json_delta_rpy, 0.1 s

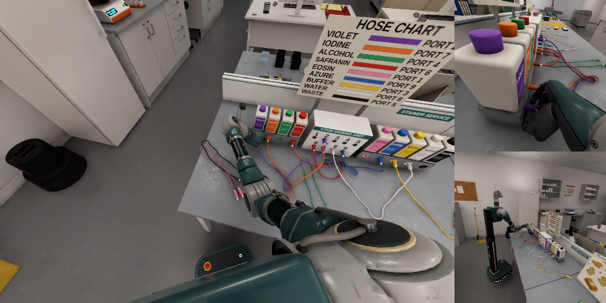R 597 -304 852, 42 -32 -85, -62 -79 0, 7, tips 17 31 106, 18 63 108, 7 44 71, -10 40 63, -21 39 57. Base. Head -15 56. Camera 122 -21 1514, 54 -14 -83, -26 -97 0

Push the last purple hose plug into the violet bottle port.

{"arm": {"position": {"x": -1.0, "y": 0.8, "z": 4.2}, "grip": 0.15, "middle": {"middle_x": 0.0, "middle_y": -1.0, "middle_z": 2.4}}}
